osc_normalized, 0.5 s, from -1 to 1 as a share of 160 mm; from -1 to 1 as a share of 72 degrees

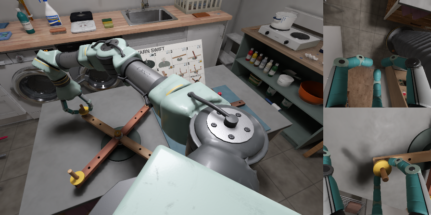R 626 -312 105, -8 -7 -99, -77 64 1, 100, tips 0 -110 130, 35 18 149, -22 12 145. L 381 319 295, 0 0 -100, 3 -100 0, 22, tips 0 19 133, 17 -10 133, -16 -9 133. Base. Head -61 47. Camera 66 -69 634, 33 -59 -73, -87 -49 0

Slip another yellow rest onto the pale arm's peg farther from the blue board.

[0.000, 0.003, -0.085, 0.000, 0.000, 0.000, -0.20, 0.000, 0.000, 0.000, 0.000, 0.000, 0.000, 0.000, 0.000, 0.000, 0.002, 0.000, -0.001, 0.000, 0.000, 0.000, 0.69, 0.000, 0.000, 0.000, 0.000, 0.000, 0.000, 0.000, 0.000, 0.000, 0.000, 0.000, 0.000, 0.000, 0.000]
